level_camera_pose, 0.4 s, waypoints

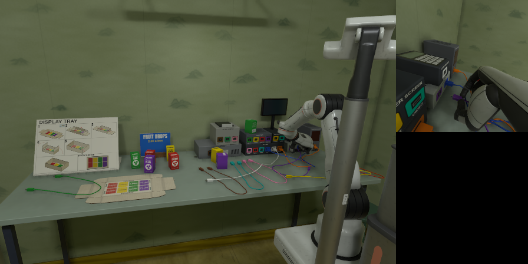R 654 539 1453, 10 89 45, 98 -18 13, 0, tips 25 51 154, 26 79 157, 9 64 89, -14 61 79, -31 59 72. Base. Camera 1391, 0 27 96, 100 -1 0
R663635613510589545598482513000t500500500i500500500m500500500r500500500l500500500 B500500500

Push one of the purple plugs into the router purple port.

R663637616511588545597480515000t504516492i503484491m500500498r499501498l500501499
